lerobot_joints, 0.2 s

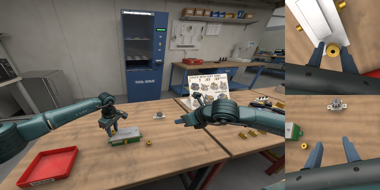R joints 68 85 -67 136 -119 59 45, 436 -286 170, 65 15 -74, 22 -98 0, 44. L joints 82 18 -86 76 -97 90 -71, 523 64 73, -1 0 -100, -78 62 0, 36. Torso joints 349. Base. Camera 119 -19 506, 87 -19 -46, -21 -98 0
{"right_j1.pos": 68.2, "right_j2.pos": 85.2, "right_j3.pos": -67.5, "right_j4.pos": 136.1, "right_j5.pos": -119.1, "right_j6.pos": 59.5, "right_j7.pos": 45.5, "right_grip.pos": 40, "left_j1.pos": 82.2, "left_j2.pos": 18.4, "left_j3.pos": -85.9, "left_j4.pos": 76.4, "left_j5.pos": -97.3, "left_j6.pos": 89.9, "left_j7.pos": -70.9, "left_grip.pos": 33, "t1.pos": 349.2, "forward.pos": 0.0, "left.pos": 0.0, "turn_left.pos": 0.0}

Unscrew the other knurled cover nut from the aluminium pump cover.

{"right_j1.pos": 68.2, "right_j2.pos": 85.2, "right_j3.pos": -67.5, "right_j4.pos": 136.1, "right_j5.pos": -119.1, "right_j6.pos": 59.5, "right_j7.pos": 45.5, "right_grip.pos": 40, "left_j1.pos": 82.8, "left_j2.pos": 18.4, "left_j3.pos": -86.7, "left_j4.pos": 76.3, "left_j5.pos": -96.3, "left_j6.pos": 89.4, "left_j7.pos": -98.2, "left_grip.pos": 33, "t1.pos": 349.1, "forward.pos": -0.2, "left.pos": 0.0, "turn_left.pos": 0.0}
